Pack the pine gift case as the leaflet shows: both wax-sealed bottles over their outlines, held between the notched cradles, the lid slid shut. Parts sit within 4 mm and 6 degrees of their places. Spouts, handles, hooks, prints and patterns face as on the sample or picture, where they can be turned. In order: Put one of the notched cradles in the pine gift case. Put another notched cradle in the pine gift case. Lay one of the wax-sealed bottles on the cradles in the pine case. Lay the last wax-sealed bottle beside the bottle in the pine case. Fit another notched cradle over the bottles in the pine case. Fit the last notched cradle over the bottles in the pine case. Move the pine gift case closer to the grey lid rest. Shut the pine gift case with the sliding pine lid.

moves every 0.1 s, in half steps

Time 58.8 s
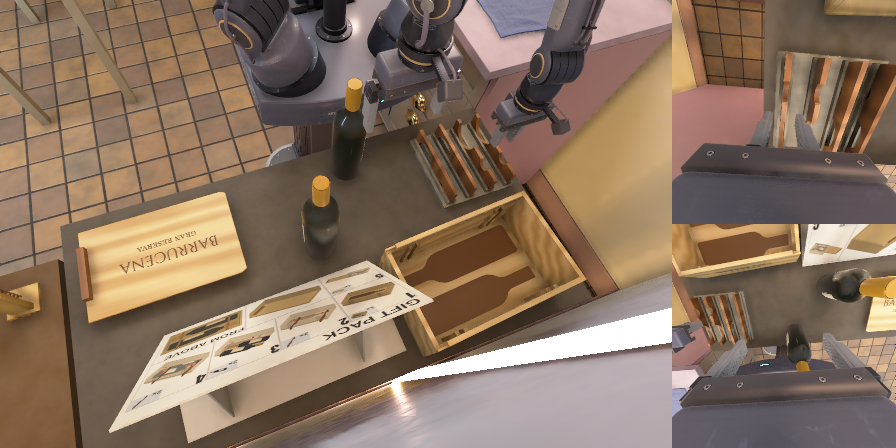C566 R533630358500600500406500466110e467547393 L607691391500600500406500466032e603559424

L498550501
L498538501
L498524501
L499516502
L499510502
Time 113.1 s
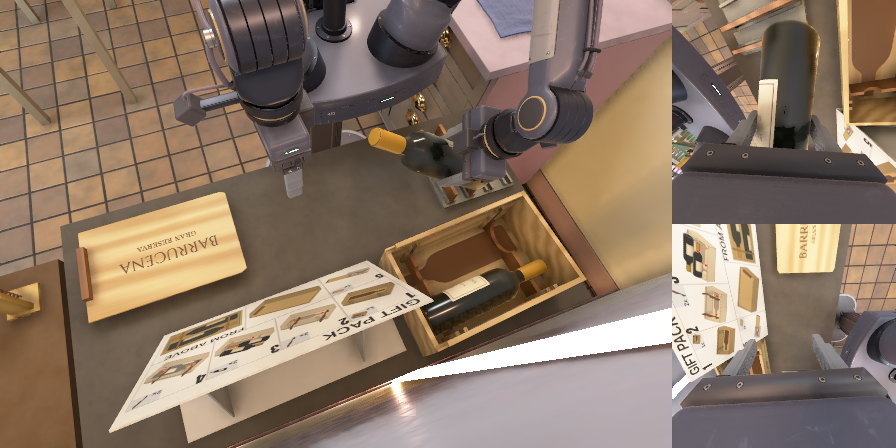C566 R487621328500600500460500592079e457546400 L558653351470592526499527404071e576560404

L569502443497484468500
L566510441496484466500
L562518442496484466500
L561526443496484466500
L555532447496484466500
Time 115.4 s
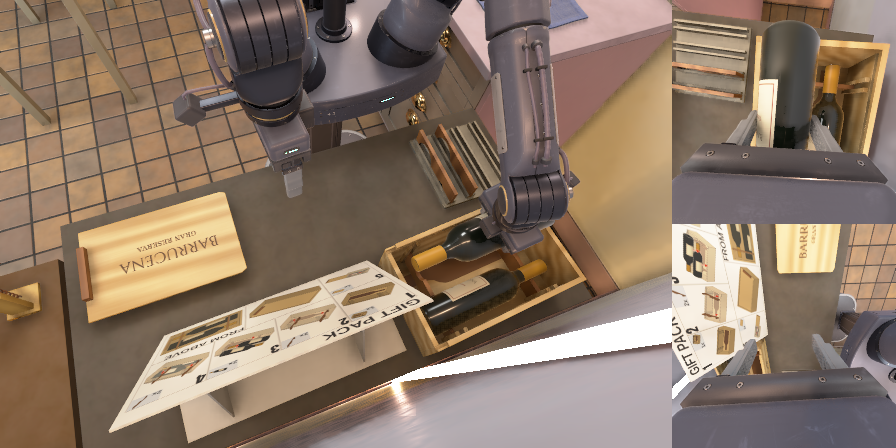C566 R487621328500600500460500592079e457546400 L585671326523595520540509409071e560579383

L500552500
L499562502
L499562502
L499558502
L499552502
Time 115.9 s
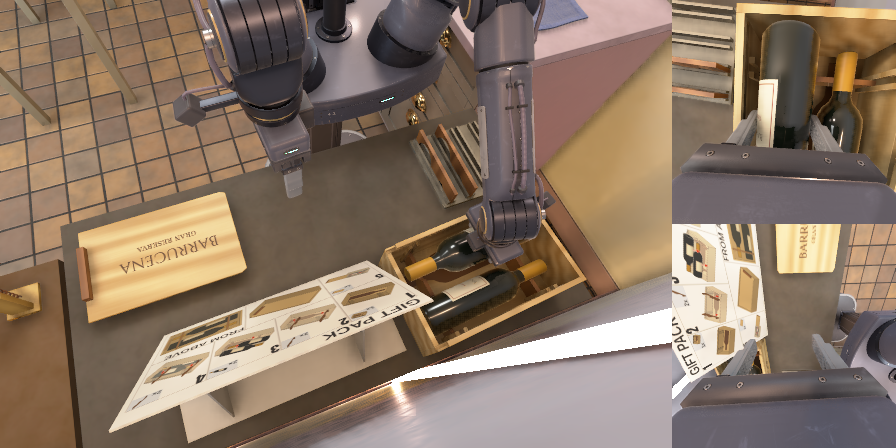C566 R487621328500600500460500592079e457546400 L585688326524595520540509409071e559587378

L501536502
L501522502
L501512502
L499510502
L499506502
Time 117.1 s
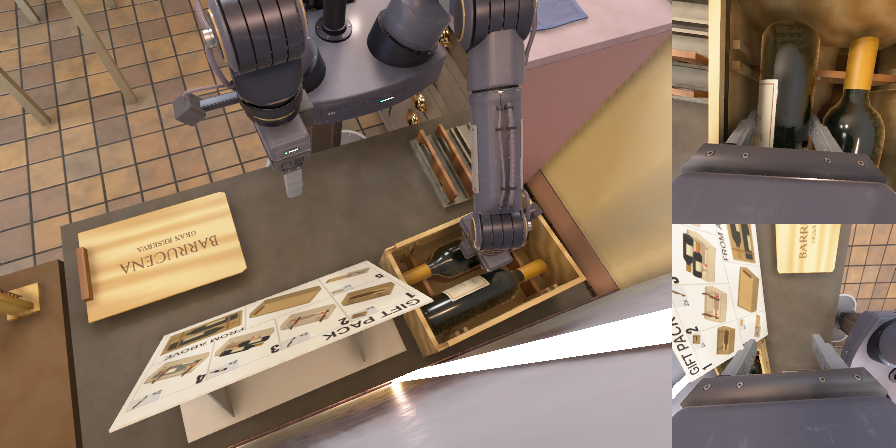C566 R487621329500600500460500592079e457546400 L585697326524595520540509409071e559593375

L501498502
hold
hold
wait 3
R508504506500496500460 L498488501
R516510512500492500460 L496474499
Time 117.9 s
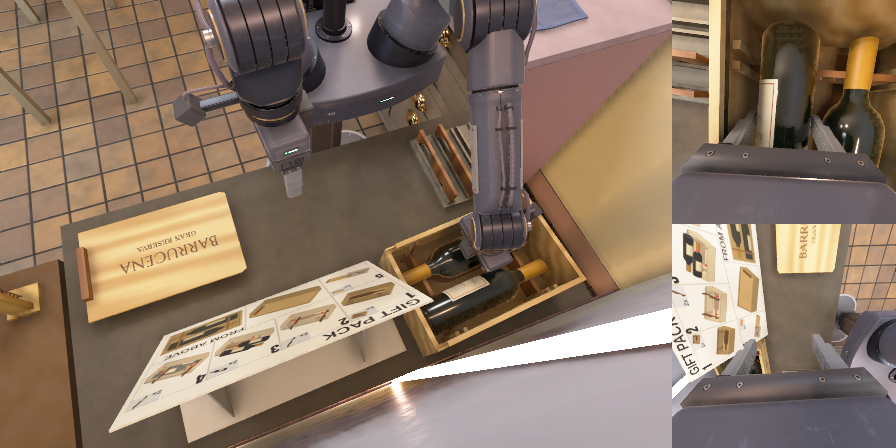C566 R487622329500600500459500591079e458546400 L585696326524595520540509409076e559592375

R533522522500484500460 L490456495
R549534532500476500500 L487442491
R567546539500468500463 L481422485
R577552542500464500500 L479406485
R582558547500462500500 L487398499499500502500
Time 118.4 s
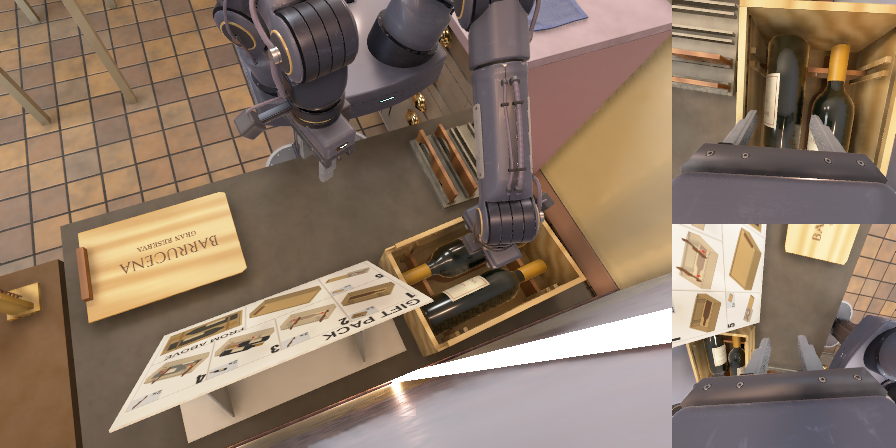C566 R499630335500600500442500582039e462545399 L581682323524595520540509409076e557585379

R581558550500464500500 L503398518496498507500
R579556550500464500500 L518406541493496512500
R579554550500464500500 L527412557493496512500
R578554553500462500500 L531418570491498513500
R575554551499462498500 L530426575490498515500
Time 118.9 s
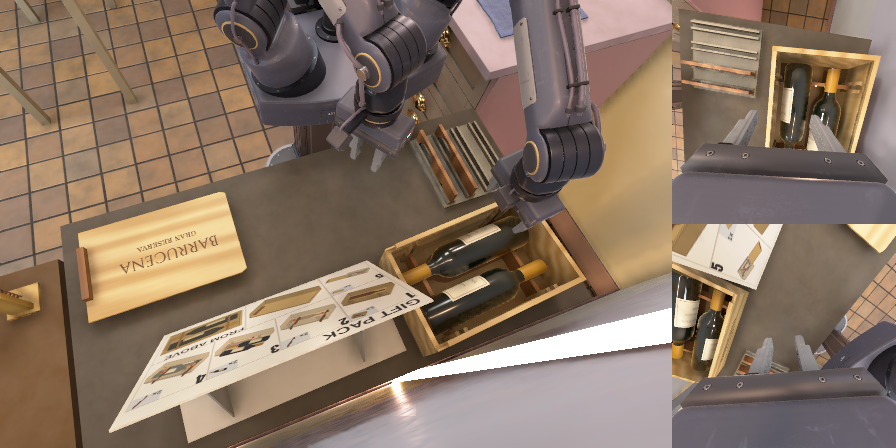C566 R522647349499600501416498555032e476546396 L585655333514598514541507409076e564565395

R578554553499462498500 L533430578488498516500
R578554554499462498500 L534432582489500513500
R576554555500462500500 L536434581491500511500
R574554554500462500500 L538432581492500509500
R574552554499462498500 L539432578493500506500
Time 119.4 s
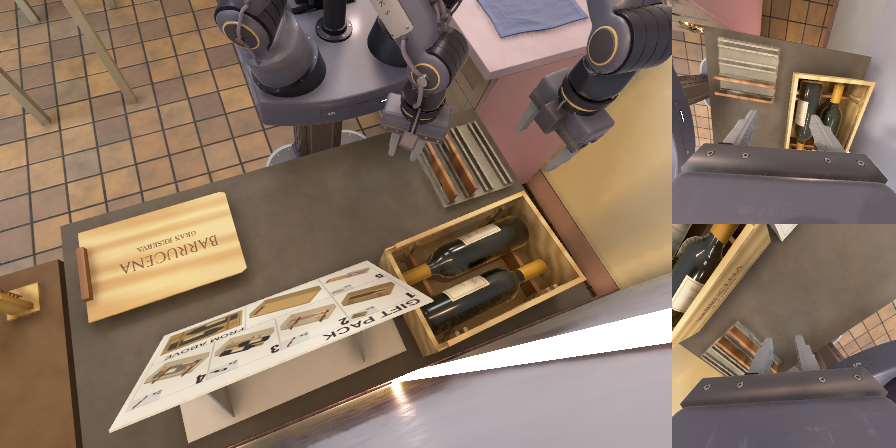C566 R542662363498600500403498523032e493551394 L594638354503600504541503409076e576550422

R574552554501464498500 L539432576497500503500
R574552556501462498500 L537436571497500503500
R571552552499462498500 L531446558
R568552549499462498500 L522460541498502501500
R560550543499464498500 L514474525498502501500
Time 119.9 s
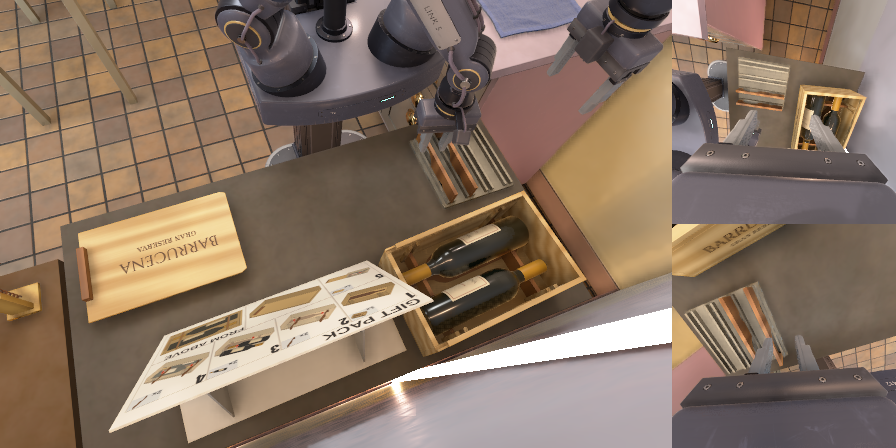C566 R562677376499600500401499488032e512560393 L603623370500600500540500409076e583546443

R544542531499466498500 L503488512
R529536521499472498500 L499494504
R513522511499480498500
R504512505500488500500
R501504502500494500500
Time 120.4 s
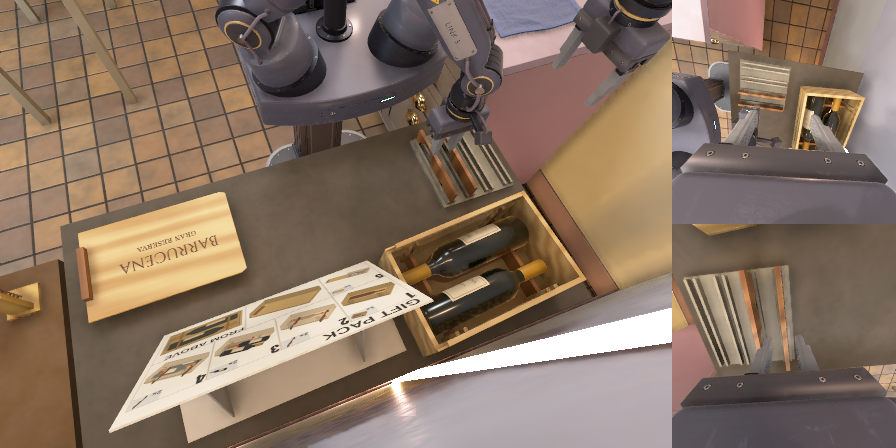C566 R569685381500600500406499467032e520566393 L604622371500600500540500408076e584546445

hold
hold
hold
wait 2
R494500500 L494498500
hold
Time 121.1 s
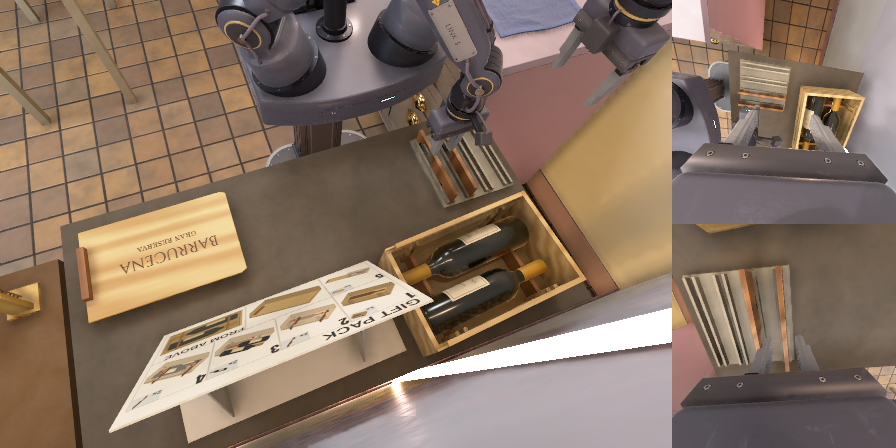C566 R569685381500600500406499466032e520566393 L604622371500600500540500408076e583546445

hold
R498498501
hold
R498500501
R498508501
R498520501
R498536501
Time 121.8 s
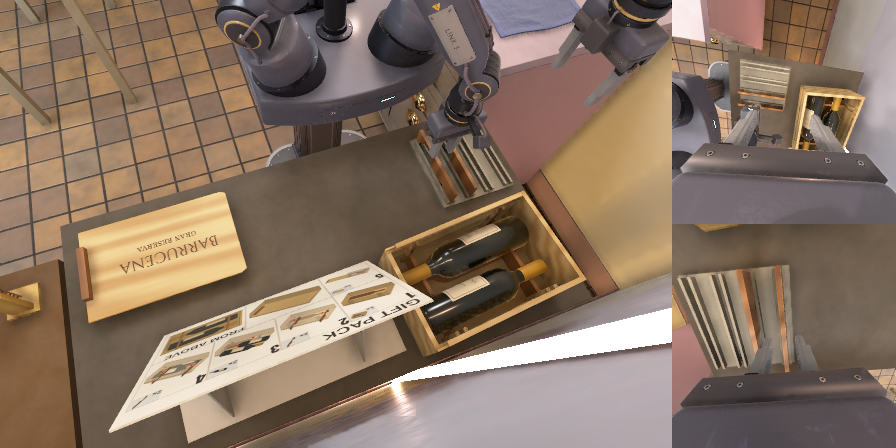C566 R569688381499600500406499466032e521567392 L604622371500600500540500408076e583546445

R499548502
R499548502
R498536501
R498526501
R498520501
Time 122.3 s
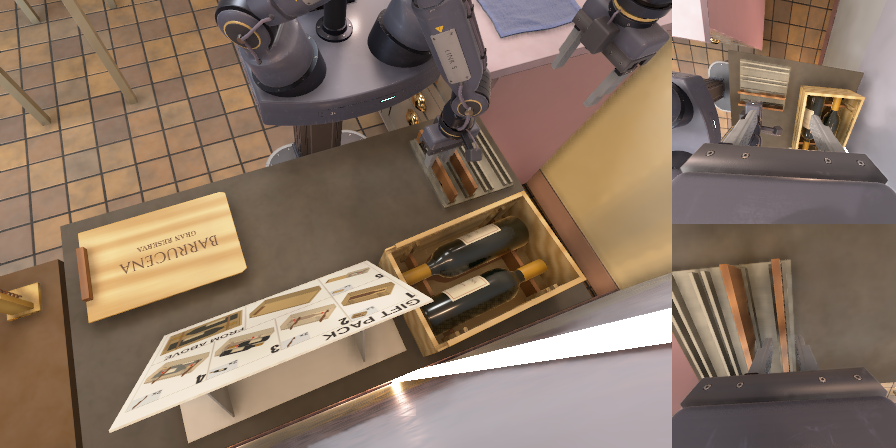C566 R569698381499600500406499466032e527574391 L604622371500600500540500408076e583546445

hold
hold
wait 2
R498500501500500500468
hold
hold
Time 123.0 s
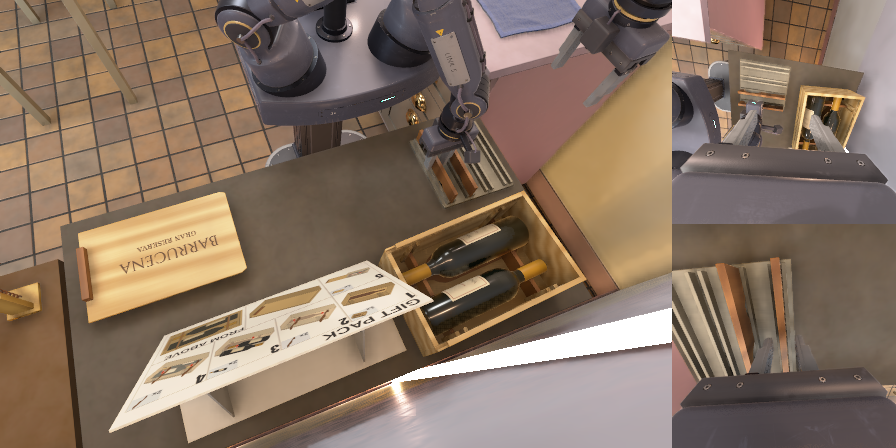C566 R569700381499600500406499466024e527575391 L604622371500600500540500408076e583546445

hold
hold
hold
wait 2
R499486502
R499470502
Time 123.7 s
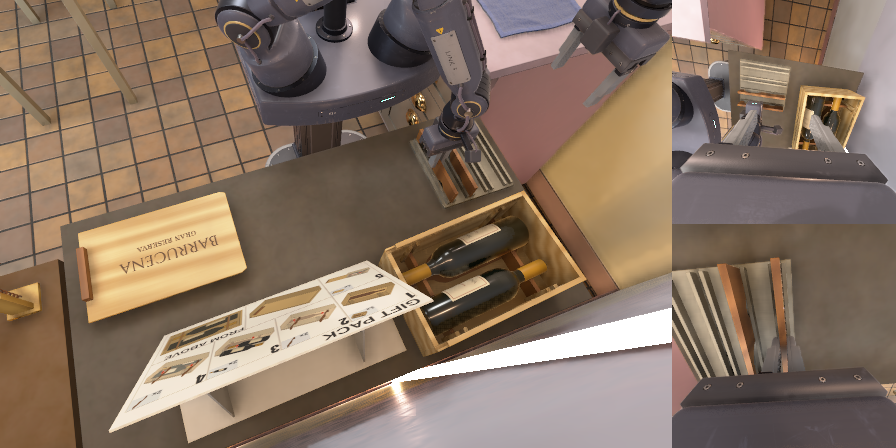C566 R569698381499600500406499466008e527574391 L604622371500600500540500408076e583546445

R499442502
R496424501500498500500
R496428499500488500500
R496448499500476500500
R494466495500466500500
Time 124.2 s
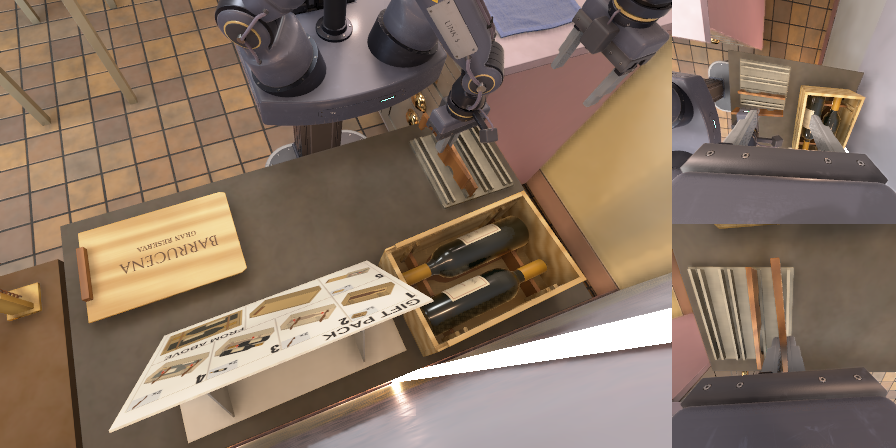C566 R569682381500600500411500455008e518565392 L604622371500600500540500408076e583546445

R493478492501462502500
R492482488501460502500
R492482486501460502500
R493484483500460500500
R492484479498460501500
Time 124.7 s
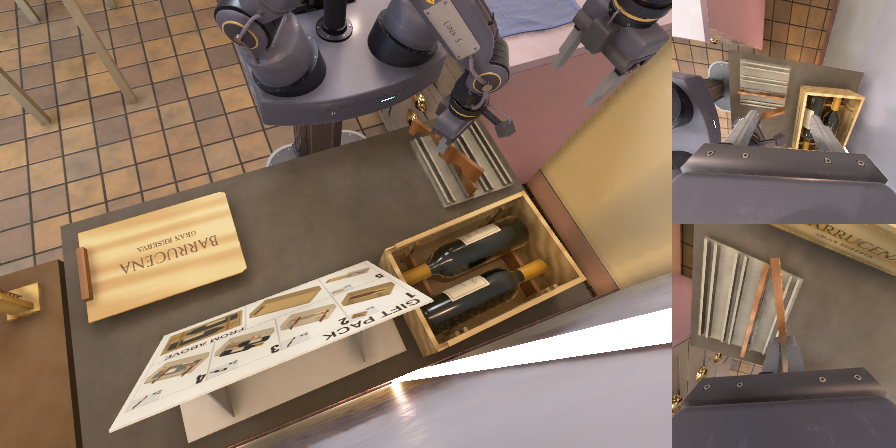C566 R567678377499600500433499426008e513564387 L604622371500600500540500408076e583546445

R491484476498460501500
R490484474500460500500
R491486469501460502500
R493484469501460502500
R492484467498460501500
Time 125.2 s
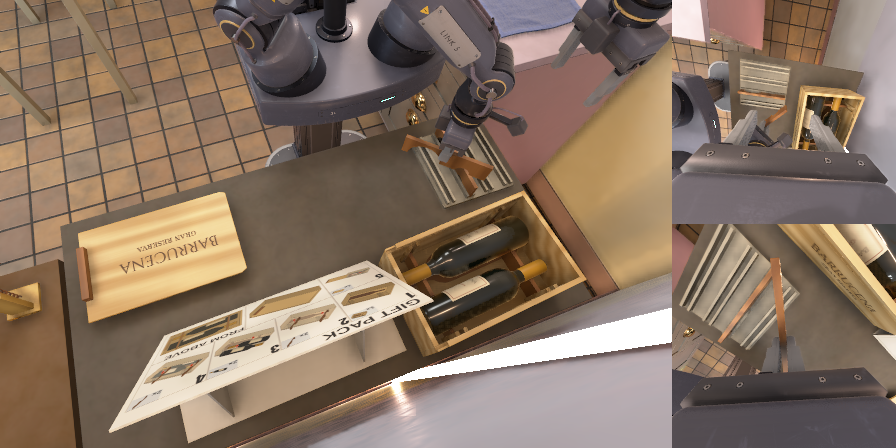C566 R566674369498600499464498407008e508564380 L604622371500600500540500408076e583546445

R491484463498460501500
R493484460500460500500
R494482458501460502500
R495482456498462501500
R495482454498460501500
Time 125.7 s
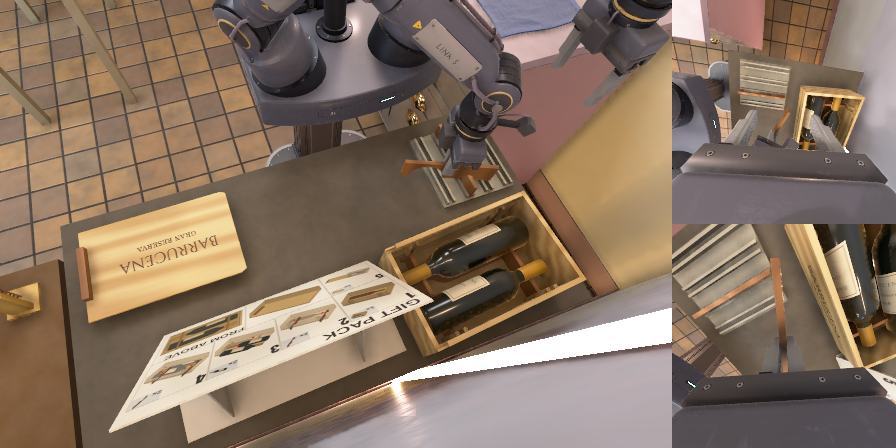C566 R565670358498600497500497400008e504566373 L604622371500600500540500408076e583546445

R494482452500460500500
R496482451500460500500
R496482449499460502500
R498482449499460502500
R498484449498460501500
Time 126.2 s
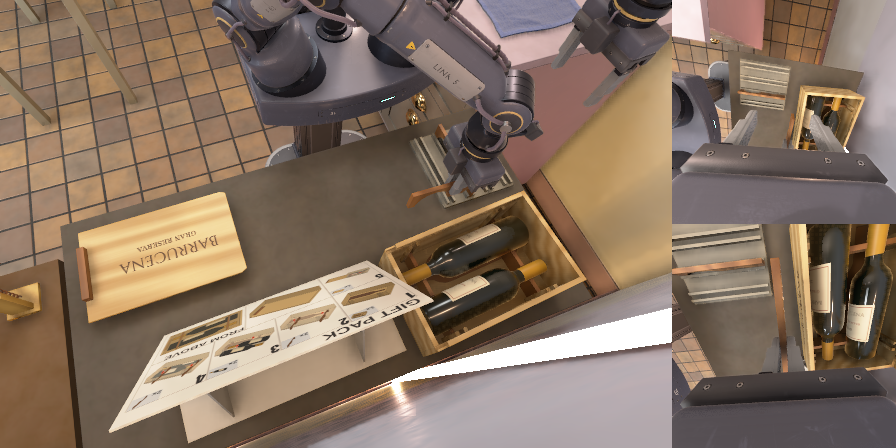C566 R564666345497600497532498405008e500569366 L604622371500600500540500408076e583546445

R497486447500460500500
R495486447500462500500
R495486447498460501500
R495488445498458501500
R495490447498460501500
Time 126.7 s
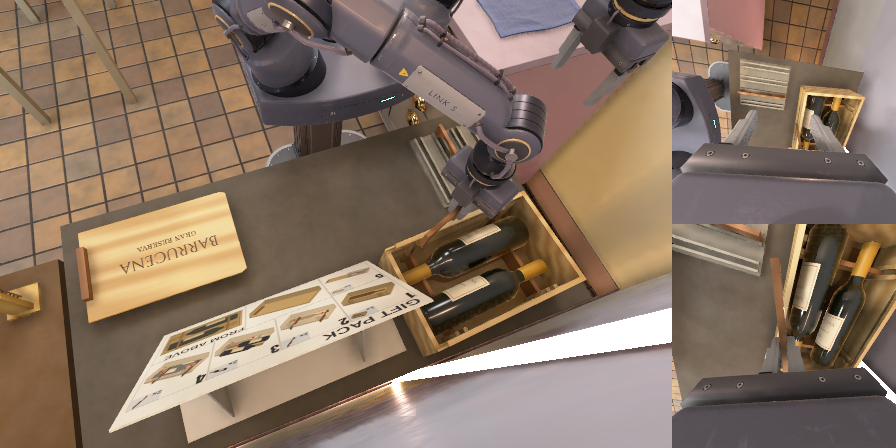C566 R564663329498600495567498426008e497574360 L604622371500600500540500408076e583546445

R494492450500462500500
R494492452500460500500
R492496450498460501500
R492498452498460501500
R491500455498460501500
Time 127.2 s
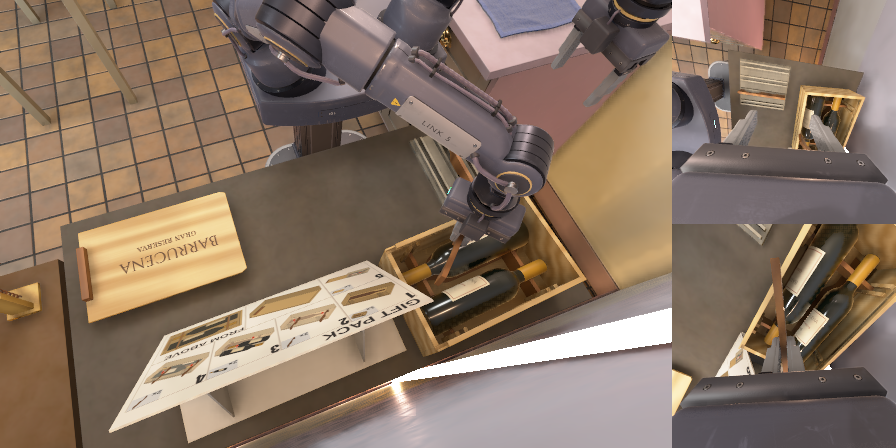C566 R562662316499600495589498454008e495580354 L604622371500600500540500408076e583546445

R490502457498460501500
R490504459500460500500
R489506463500460500500
R489508468498460501500
R489510470498460501500
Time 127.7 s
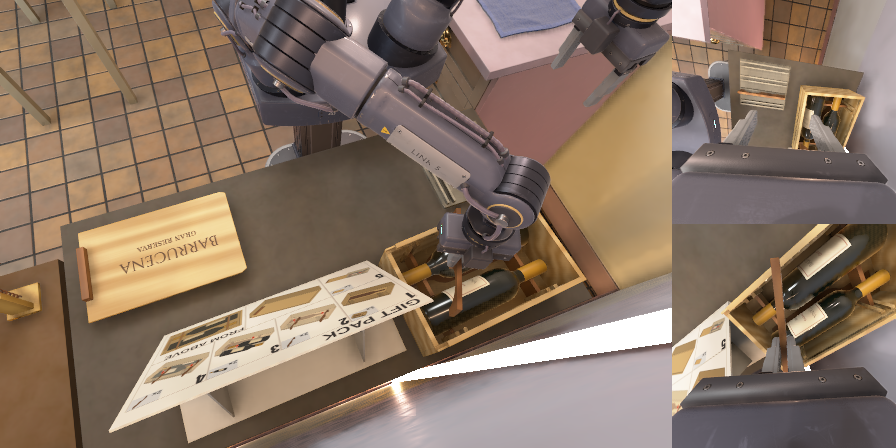C566 R560664306501600494599499489008e494586350 L604622371500600500540500408076e583546445

R490512472498460501500
R489514476498460501500
R491516482500460500500
R492514486501460502500
R493512490499464502500
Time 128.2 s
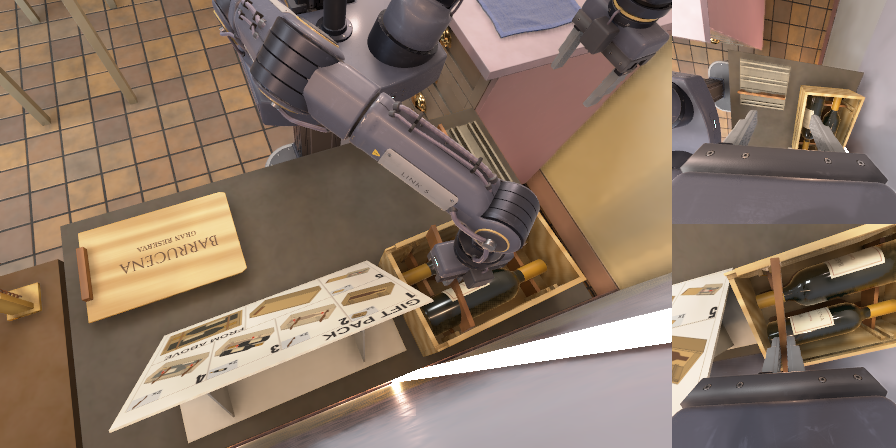C566 R558668300502600495597500526008e493591346 L604622371500600500540500408076e583546445

R494512495498468501500
R498508499500478500500
R498504501500486500500
hold
hold
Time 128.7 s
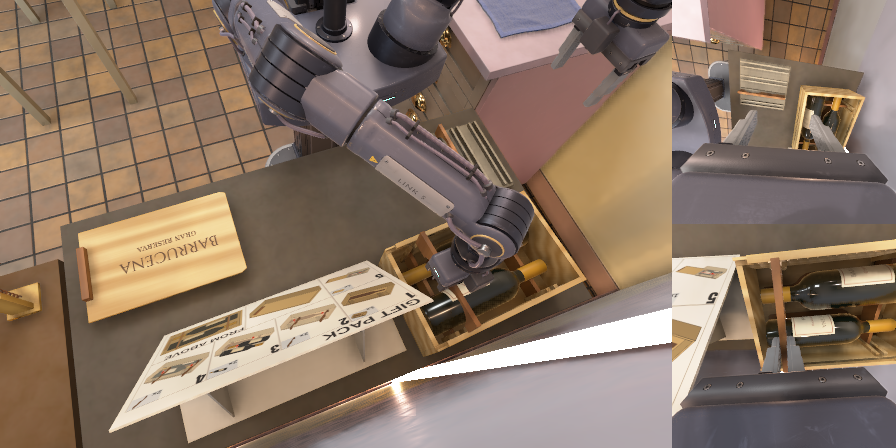C566 R557670300502600494592500540008e492592345 L604622371500600500540500408076e583546445

R499498502500500500500
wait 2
R499502502
R499508502
R497512503
R497512503
R495510506
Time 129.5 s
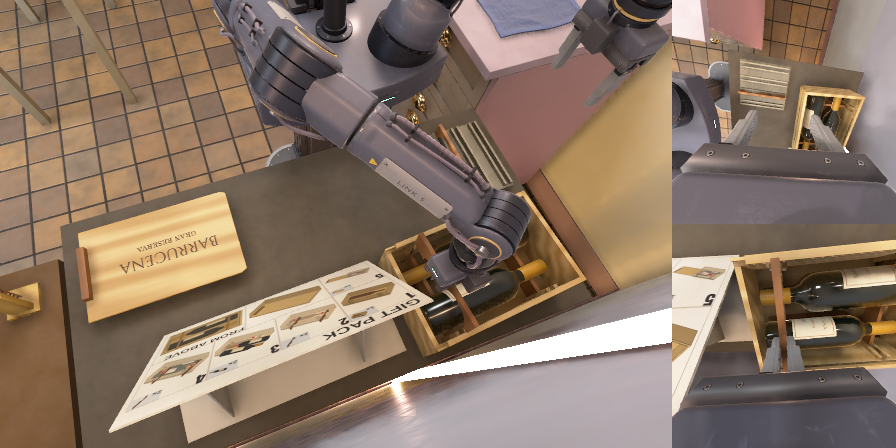C566 R557672300502600495592500540008e492593345 L604622371500600500540500408076e583546445

R496510507
R496512507502500499500
R497516505502500501500
R499518502505500503500
R501520502507500502500
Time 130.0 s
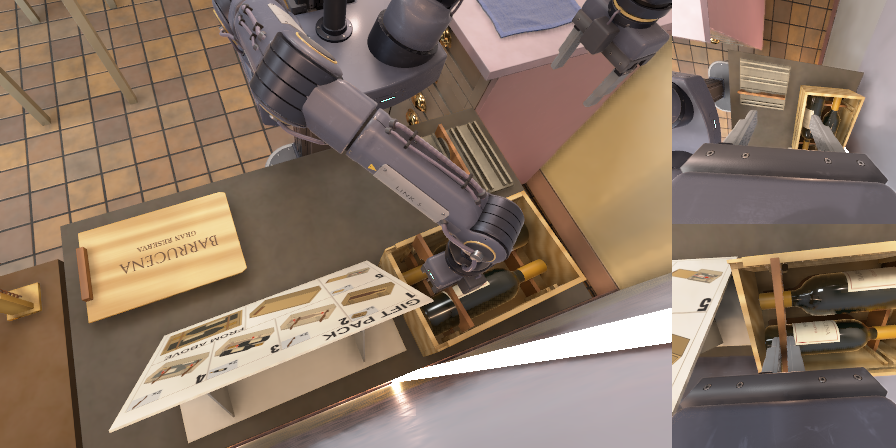C566 R557675300502600496592500540008e493595344 L604622371500600500540500408076e583546445

R500524500507500502500
R500528500505500503500
R500526500
R498522501
R498518501500500500500
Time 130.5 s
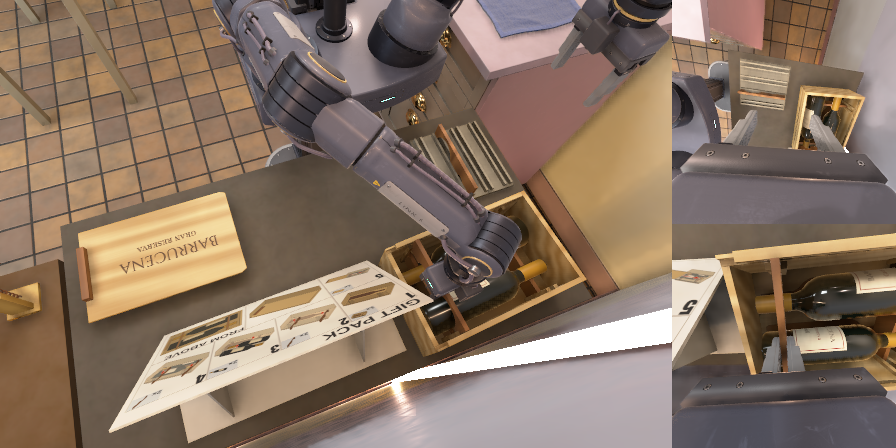C566 R557683300500600500592500540008e495601343 L604622371500600500540500408076e583546445

R498518501
R499518502
R498516501
R499512502
R498508501
